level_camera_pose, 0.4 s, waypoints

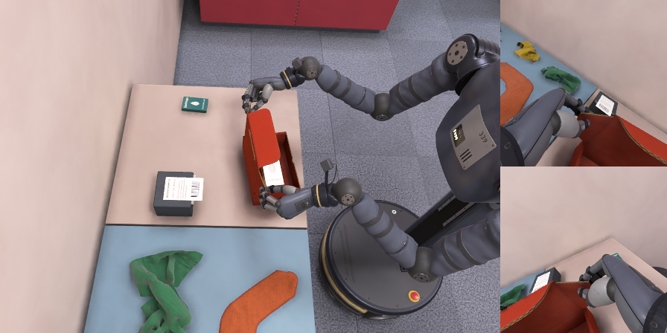R 52 960 760, -43 50 -75, -87 -1 49, 0, tips 12 40 123, 21 51 125, 1 54 126, -10 41 56, -22 41 51. L 98 962 481, -65 50 58, 67 0 75, 0, tips 14 -43 124, 24 -53 125, 7 -57 126, -10 -42 56, -22 -42 51. Base. Camera 1134, 5 86 50, 100 -6 0
R513740440457550425413499549000t500500500i500500500m500500500r500500500l500500500 L524741370435550558567500575000t500500500i500500500m500500500r500500500l500500500 B500500500

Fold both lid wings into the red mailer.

R517741438439550439429500571000t506525489i500488495m504484491r499501499l501499500 L527741373423550539545500589000t506474487i496513494m498516491r501500501
